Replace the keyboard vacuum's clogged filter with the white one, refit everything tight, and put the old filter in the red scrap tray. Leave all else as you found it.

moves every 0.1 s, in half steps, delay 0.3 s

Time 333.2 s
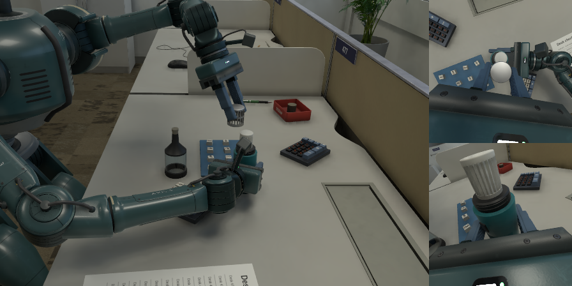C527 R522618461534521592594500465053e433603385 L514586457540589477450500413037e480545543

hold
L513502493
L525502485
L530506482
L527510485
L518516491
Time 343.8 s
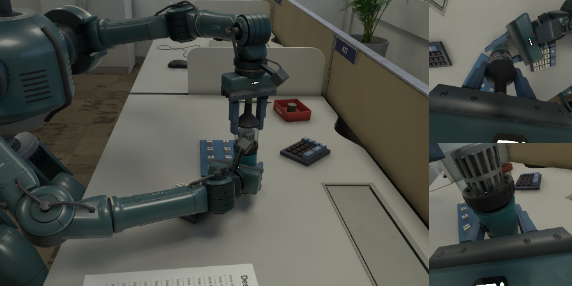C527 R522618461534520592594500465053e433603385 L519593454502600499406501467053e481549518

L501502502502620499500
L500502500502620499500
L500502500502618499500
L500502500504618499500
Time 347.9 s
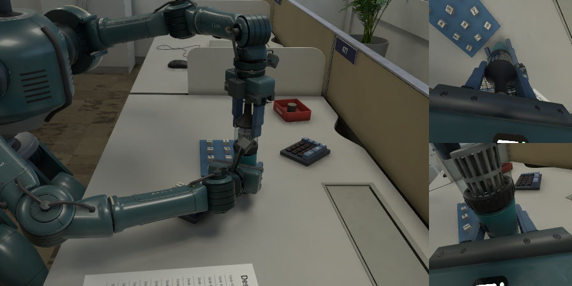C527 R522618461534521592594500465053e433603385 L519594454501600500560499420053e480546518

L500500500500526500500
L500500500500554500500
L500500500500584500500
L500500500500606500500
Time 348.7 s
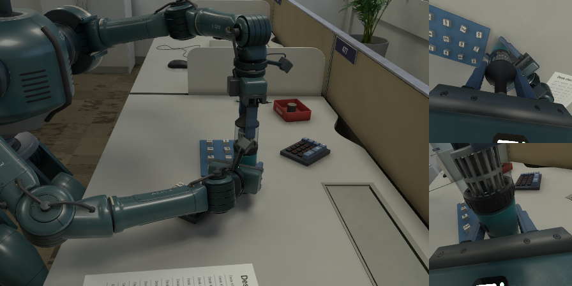C527 R522618461534521592594500465053e433603385 L519594454501600500507499400053e481547518

L500502500502618499500
L500502500502618499500
L501502502502620499500
L501502502502620499500
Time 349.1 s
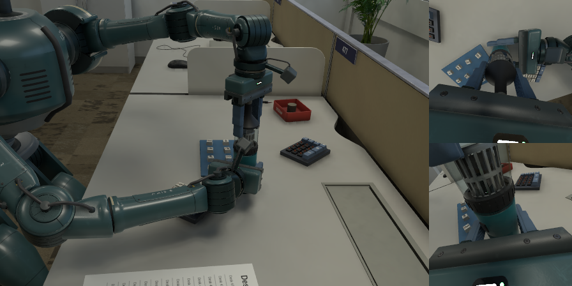C527 R522618461534520592594500465053e433603385 L519594454501600499428500430053e481549518

L500502500502618499500
L500502500502618499500
L500502500500620500500
L500502500500618500500
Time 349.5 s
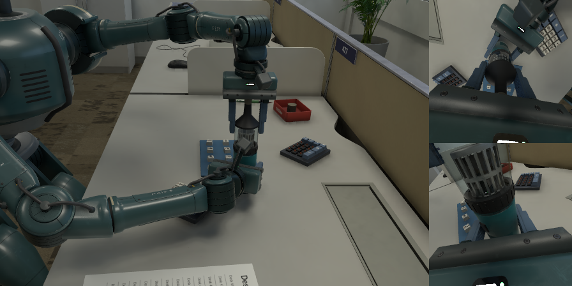C527 R522618461534521592594500465053e433603385 L519594454501600499401501510053e481550518

L500502500500620500500
L500502500500618500500
L500502500500618500500
L500502500500614500500
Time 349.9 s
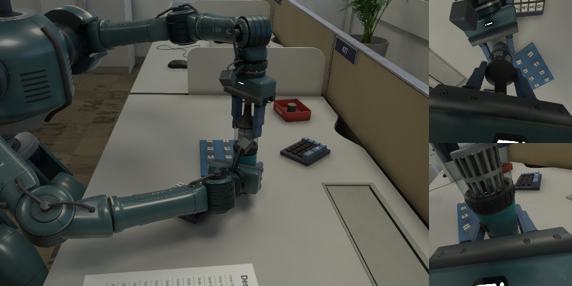C527 R522618461534521592594500465053e433603385 L519594454501600500443501582053e481551518

L500502500500586500500
L500502500500552500514
L500502500500524500500
hold
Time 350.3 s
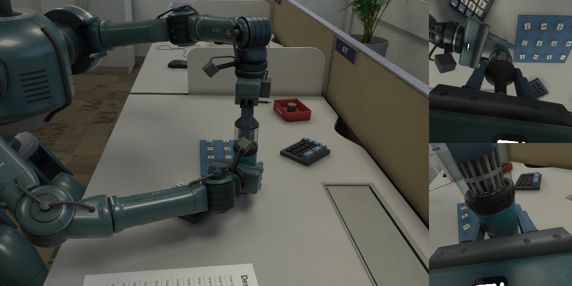C527 R522618461534521592594500465053e433603385 L519594454501600500515500599053e481552518

hold
hold
hold
L500500500500464500500
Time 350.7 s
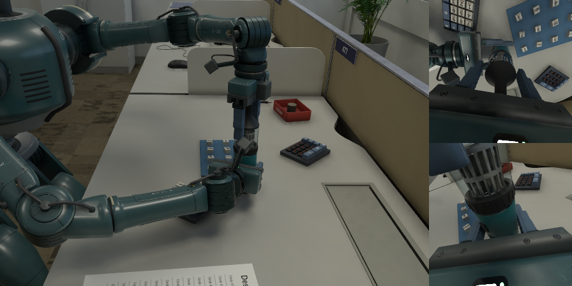C527 R522618461534521592594500465053e433603385 L519595454501600500548500588067e481552518

L500500500500428500500
L502500499500406500500e497490503
L502500499498396501500
L500498500498388501500
L500500500500388500500
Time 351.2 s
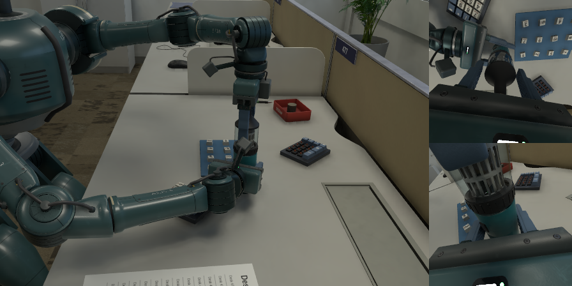C527 R522618461534521592594500465053e433603385 L519595454501600500516500599067e481552518

L500500500500388500500
L500502500498388501500
L500500500498388501500
L500500500501386502500
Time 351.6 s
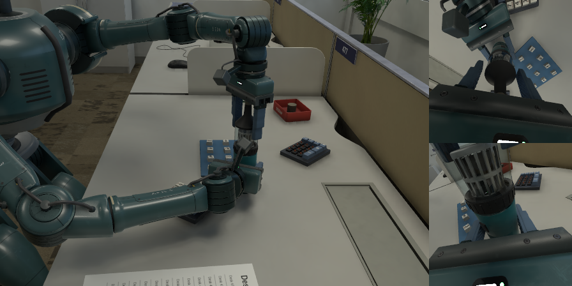C527 R522618461534521592594500465053e433603385 L520594454501600500448501585067e481550518

L500500500501388502500
L500500500500388500500
L500500500499388498500
L502500499498388501500
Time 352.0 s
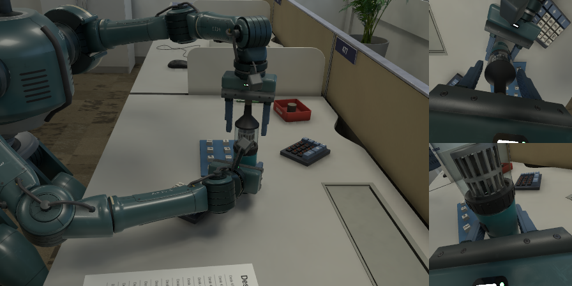C527 R522618461534521592594500465053e433603385 L519594454501600500400501509067e481549518

L502500501498388501500
L501500502500386500500
L498502501500386500500
L499502498500388500500
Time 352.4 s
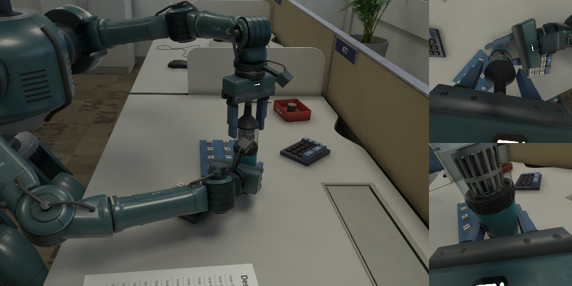C527 R522618461534521592594500465053e433603385 L519594454501600500419501441067e481549518

L502500499498388501500
L500500500498390501500
L501500502500404500500e498488499
L500500500501428502460
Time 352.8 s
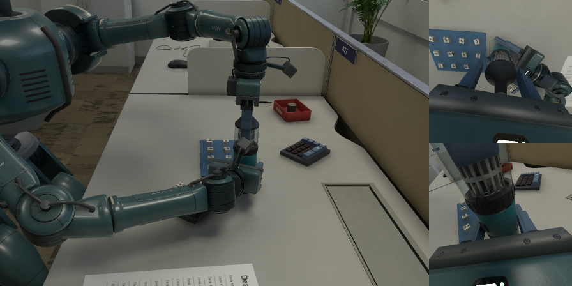C527 R522618461534521592594500465053e433603385 L519594454501600500489500401067e481548518

L500500500500458500460
L500502500500486500460
L502500499500498500460
L500500500500500500490
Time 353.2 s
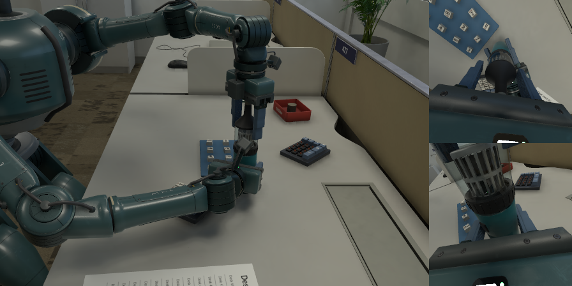C527 R522618461534521592594500465053e433603385 L519594454501600500554499416066e480546518

L500500500500500500490
L500500500500506500490
L500500500500528500500
L500500500500554500500
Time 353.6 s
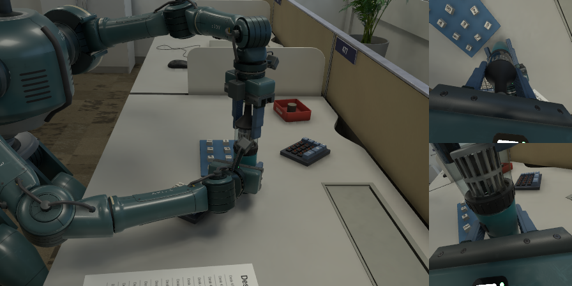C527 R522618461534521592594500465053e433603385 L519594454501600500560499420053e480546518

L500500500500584500500
L500500500500606500500
L500500500500616500500
L500500500500618500500
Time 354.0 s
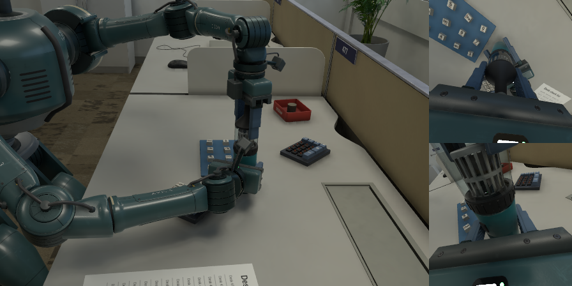C527 R522618461534521592594500465053e433603385 L519594454501600500536499407053e480547518

L500500500502618499500
L500500500502620499500
L500500500502620499500
L500500500502618499500
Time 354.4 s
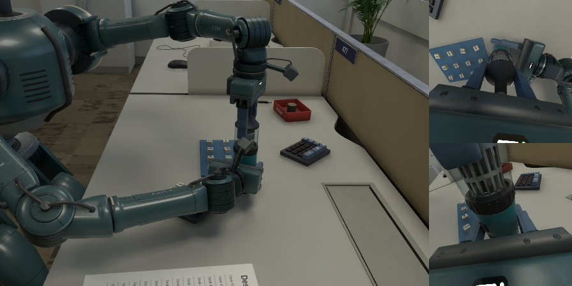C527 R522618461534521592594500465053e433603385 L519595454501600499454500411053e481548518

L500500500502618499500
L500500500502620499500
L500500500502620499500
L500500500502620499500
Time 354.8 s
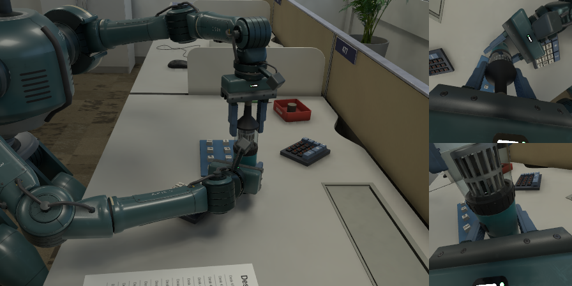C527 R522618461534520592594500465053e433603385 L519595454501600500406501467053e481549518

L500500500502618499500
L500500500500618500500
L500502500500618500500
L500502500500618500500
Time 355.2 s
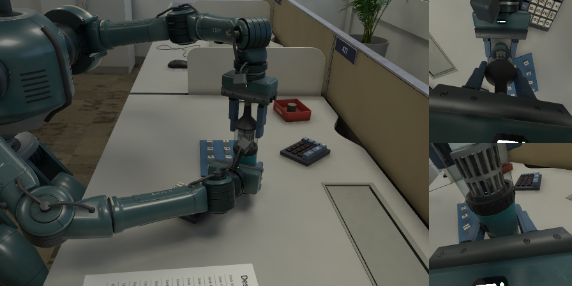C527 R522618461534520592594500465053e433603385 L519595454501600500414501551053e481550518

L500502500501618498500
L500502500499614498500
L500502500500586500500
L500500500500554500500
